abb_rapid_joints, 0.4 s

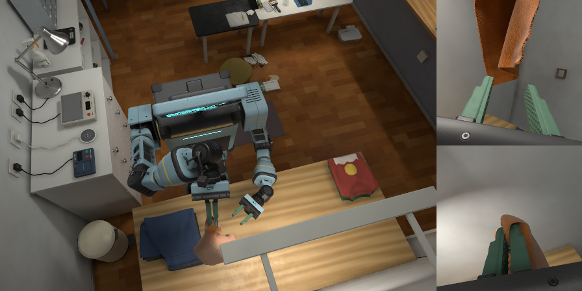R joints 123 3 -54 75 36 -109 54, 531 -48 1532, 90 -14 -41, -15 -99 0, 5. L joints 11 16 -14 106 120 -40 -92, 445 81 1060, 48 -81 35, -86 -51 -2, 41. Torso joints 515. Base. Camera 704 -69 2414, -43 10 -90, 23 97 -1
T_ROB_R: MoveAbsJ [123.0,3.3,-54.4,74.7,35.7,-109.0,54.1], vmax, fine, tool0;
T_ROB_R: g_MoveTo 5.1;
T_ROB_L: MoveAbsJ [11.2,15.7,-13.9,106.3,120.3,-39.9,-91.6], vmax, fine, tool0;
T_ROB_L: g_MoveTo 41.5;
Set_torso [514.8];
Set_base [0.0,0.0,0.0];

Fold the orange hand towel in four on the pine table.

T_ROB_R: MoveAbsJ [123.6,2.2,-56.4,73.1,33.4,-112.5,57.0], vmax, fine, tool0;
T_ROB_R: g_MoveTo 6.4;
T_ROB_L: MoveAbsJ [9.2,12.3,-14.3,106.9,121.1,-38.2,-95.6], vmax, fine, tool0;
Set_base [0.1,-0.1,0.0];
